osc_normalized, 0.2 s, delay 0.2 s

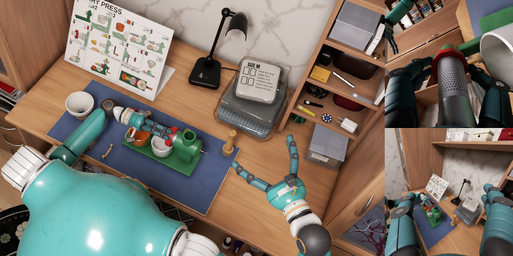R 311 -285 515, 66 75 -7, 74 -64 20, 126, tips 0 -75 146, 12 74 147, -12 74 147. L 458 37 136, 1 -100 0, 46 0 -89, 64, tips 0 44 145, 12 -37 146, -12 -38 146. Base. Camera -273 -296 1442, 51 18 -84, 44 -89 8

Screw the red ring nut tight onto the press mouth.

[0.000, 0.000, 0.000, 0.000, 0.000, 0.000, -1.00, 0.000, 0.000, 0.000, 0.000, 0.000, 0.000, 0.000, 0.000, 0.000, 0.007, -0.002, -0.009, 0.000, 0.000, 0.000, 0.20, 0.000, 0.112, 0.016, 0.000, -0.077, 0.018, 0.000, -0.084, 0.019, 0.000, 0.000, 0.000]
